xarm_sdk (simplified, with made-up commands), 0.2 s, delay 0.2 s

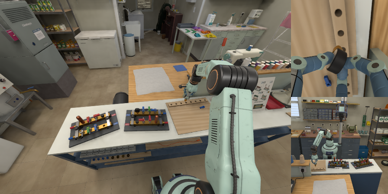R 574 -209 116, 1 0 -100, 83 -56 1, 10, tips 0 -18 145, 5 9 142, -6 9 142. Base. Head -6 47. Camera 51 202 715, 68 -7 -73, -11 -99 0
arm.set_servo_cartesian([573.9, -209.1, 116.2, 179.5, -0.2, 56.1])
arm.set_gripper_position(59)
arm.move_thumb(0.0, -18.2, 145.2)
arm.move_index(5.0, 8.9, 141.6)
arm.move_middle(-5.7, 8.8, 141.7)
base.move(0.0, 0.0, 0.0)
head.move(-6.1, 47.0)

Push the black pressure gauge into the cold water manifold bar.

arm.set_servo_cartesian([549.5, -97.7, 129.6, 179.7, -0.1, 63.4])
arm.set_gripper_position(128)
arm.move_thumb(0.0, 11.8, 125.6)
arm.move_index(-19.6, -11.4, 116.7)
arm.move_middle(19.2, -11.4, 116.7)
head.move(-6.2, 47.0)
